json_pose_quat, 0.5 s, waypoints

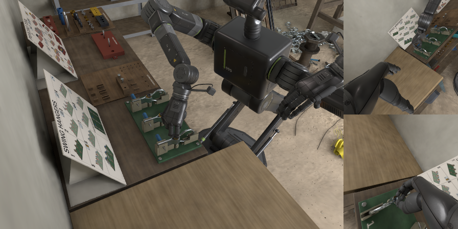R 518 62 80, 0 0 -100, 91 42 -1, 5, tips 15 38 124, 24 59 125, 6 56 125, -10 41 57, -22 42 51. L 326 367 311, 0 0 -100, -87 49 0, 96, tips 15 12 123, 21 -106 124, 4 -106 125, -13 -107 122, -28 -104 102. Base. Camera 999 546 861, -48 -52 -71, -75 67 2
{"right": {"position": [0.518, 0.062, 0.080], "rotation": [0.001, -0.537, -0.844, 0.002], "gripper": 0.005, "thumb": [0.015, 0.038, 0.124], "index": [0.024, 0.059, 0.125], "middle": [0.006, 0.056, 0.125], "ring": [-0.010, 0.041, 0.057], "little": [-0.022, 0.042, 0.051]}, "left": {"position": [0.326, 0.367, 0.311], "rotation": [0.001, 0.505, -0.863, -0.001], "gripper": 0.096, "thumb": [0.015, 0.012, 0.123], "index": [0.021, -0.106, 0.124], "middle": [0.004, -0.106, 0.125], "ring": [-0.013, -0.107, 0.122], "little": [-0.028, -0.104, 0.102]}, "base": [0.000, 0.000, 0.000]}

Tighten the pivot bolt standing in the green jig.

{"right": {"position": [0.519, 0.065, 0.080], "rotation": [0.002, -0.884, -0.467, -0.001], "gripper": 0.000, "thumb": [0.017, 0.050, 0.119], "index": [0.023, 0.052, 0.122], "middle": [0.006, 0.051, 0.122], "ring": [-0.010, 0.042, 0.056]}, "left": {"position": [0.326, 0.366, 0.312]}}
